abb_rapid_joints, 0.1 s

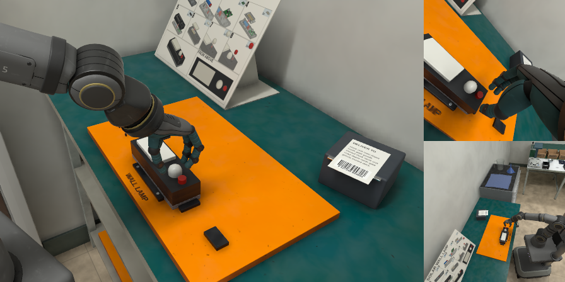R joints 37 -21 4 135 18 31 -26, 363 -151 109, 0 0 -100, 94 -34 0, 30, tips 13 18 104, 18 61 106, 3 61 105. Torso joints 416. Camera 11 -481 499, 66 48 -58, 60 -80 3
MoveAbsJ [36.8,-20.7,3.8,135.1,18.2,30.5,-25.6], vmax, fine, tool0;
g_MoveTo 30.0;
Set_thumb [12.6,18.2,104.3];
Set_index [17.8,60.8,105.7];
Set_middle [3.3,61.0,105.3];
Set_torso [416.3];

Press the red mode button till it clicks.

MoveAbsJ [38.4,-24.8,3.9,127.9,15.4,41.8,-22.5], vmax, fine, tool0;
g_MoveTo 60.8;
Set_thumb [12.6,0.1,104.3];
Set_index [17.8,78.5,105.7];
Set_middle [3.3,78.6,105.3];
